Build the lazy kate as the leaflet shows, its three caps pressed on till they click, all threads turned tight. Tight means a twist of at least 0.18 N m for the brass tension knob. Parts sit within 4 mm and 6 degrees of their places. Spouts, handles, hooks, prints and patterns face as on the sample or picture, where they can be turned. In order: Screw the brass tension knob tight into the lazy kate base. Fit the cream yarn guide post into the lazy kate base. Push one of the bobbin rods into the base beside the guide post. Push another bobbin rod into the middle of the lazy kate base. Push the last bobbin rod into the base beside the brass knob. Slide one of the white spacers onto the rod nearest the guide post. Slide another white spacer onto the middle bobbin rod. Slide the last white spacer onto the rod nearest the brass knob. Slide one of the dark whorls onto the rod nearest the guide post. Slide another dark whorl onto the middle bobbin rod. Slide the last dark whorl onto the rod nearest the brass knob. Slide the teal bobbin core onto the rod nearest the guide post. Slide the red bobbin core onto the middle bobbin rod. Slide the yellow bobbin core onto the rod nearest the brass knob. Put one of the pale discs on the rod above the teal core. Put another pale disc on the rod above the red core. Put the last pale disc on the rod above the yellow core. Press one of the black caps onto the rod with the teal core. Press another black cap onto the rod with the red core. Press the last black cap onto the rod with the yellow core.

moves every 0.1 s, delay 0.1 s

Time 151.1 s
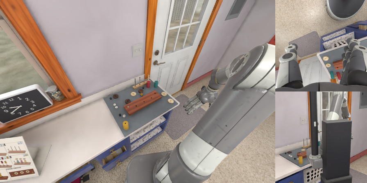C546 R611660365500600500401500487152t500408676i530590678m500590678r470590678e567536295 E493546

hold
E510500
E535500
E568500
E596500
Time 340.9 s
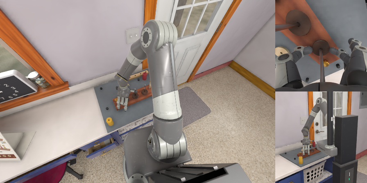C556 R474705369499600497475497403056t500459665i530595677m500538668r470595676e518553340 E485556

Rt500499502
hold
hold
hold
hold
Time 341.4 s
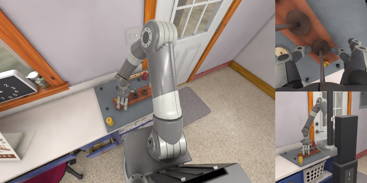C556 R474705369499600497475497403057t500458667i530595677m500539669r470595676e518553340 E485556

R500490500
R500478500
R500464500i500511494r500511494
R500454500i500517491m500501500r500519489
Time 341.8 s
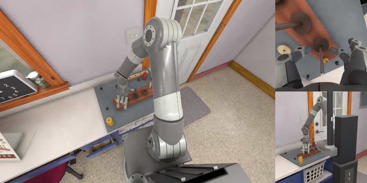C556 R474696369499600498475497403057t500458667i530596676m500539669r470596676e521547335 E485556

R500448500i500522486r500521488
R500448500i500519487r500519487
R501448501i500513490m500501500r500512491
R503451504t500502497i500509492m500497494r500509492
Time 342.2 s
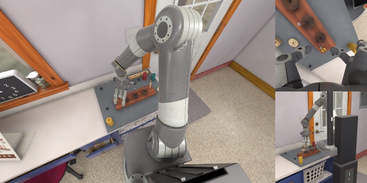C556 R475673369499600498475498403058t500458667i530620661m500539669r470619661e528536321 E485556

R515470516499505500500t500504495i500504496m500499500r500505496
R529491530499509500500t500503499i500501499m500496500r500501500
R536504538499511500500t500500499i500502499m500499497r500501499
R537508539499511500500t500501499m500500499
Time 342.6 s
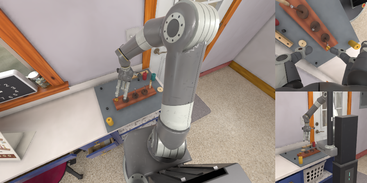C556 R487667382499600497462496407051t500461664i530625657m500536665r470623659e532535320 E485556

R536508537500511500500t500501501i500497502m500497498r500499501
R537508537501511499500t500499499i500499500m500500497r500503497
R537508537501511499500t500500499m500499500
R535509537500511500500t500502499i500503498m500497499r500502498
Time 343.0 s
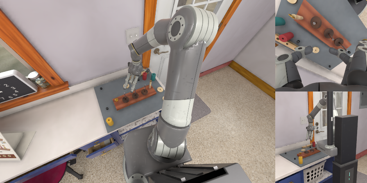C556 R503670399498600497447497415050t500462662i530619662m500535664r470621661e538541328 E485556

R535511537500511500500t500500499i500506495m500501500r500504497
R535514536501511500500t500502500i500504496m500497498r500503497
R535517535501510500500t500503499i500498501m500494497r500499500
R534518534500510500500t500500499i500502498m500502499r500502498
